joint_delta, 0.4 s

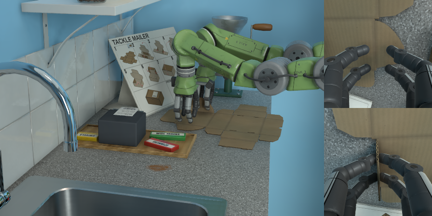R joints -6 21 50 35 133 129 45, 623 -139 29, 4 0 -100, -8 100 0, 0, tips 18 -7 146, 18 6 146, -18 7 146, -18 -6 146. L joints -13 31 34 42 141 132 61, 626 28 39, 1 -16 -99, -6 98 -16, 26, tips 19 21 147, 18 -22 147, -18 -20 147, -18 20 147. Torso joints 739. Base. Camera 121 1423 532, 37 -88 -30, -92 -40 1

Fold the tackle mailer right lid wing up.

R506489507508494508512500t500499500i500500500r500500500 L516506489503533487490497t500500500i500502499m500500500r500500500 B500500500
